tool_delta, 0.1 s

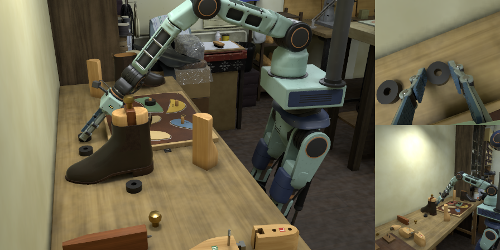R -378 628 1288, -66 74 -10, -15 0 99, 47. Base. Camera 658, 0 42 91, 100 0 0

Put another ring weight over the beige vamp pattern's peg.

R508500483500500500490
